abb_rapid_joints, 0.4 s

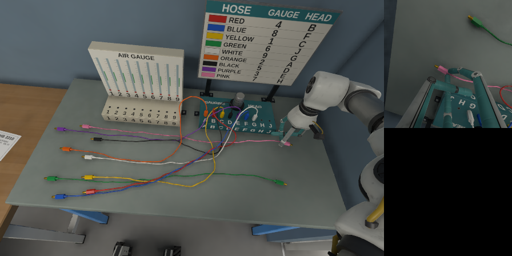R joints -59 136 9 53 -36 62 81, 623 -563 48, -1 -8 -100, 17 98 -8, 34, tips 0 53 154, 6 3 200, -9 4 200. Torso joints 332. Base. Camera 236 -191 692, 54 -1 -84, 7 -100 6
MoveAbsJ [-59.1,136.5,9.1,53.1,-36.3,61.9,81.1], vmax, fine, tool0;
g_MoveTo 34.0;
Set_thumb [0.0,53.5,154.0];
Set_index [6.5,2.8,200.2];
Set_middle [-8.9,3.7,200.1];
Set_torso [332.3];
Set_base [0.0,0.0,0.0];

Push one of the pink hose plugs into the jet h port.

MoveAbsJ [-60.6,127.0,16.1,45.7,-19.3,71.0,85.1], vmax, fine, tool0;
g_MoveTo 18.9;
Set_thumb [0.0,53.6,153.9];
Set_index [-3.5,1.6,197.1];
Set_middle [0.5,3.5,197.1];
Set_base [-0.1,-0.1,0.0];
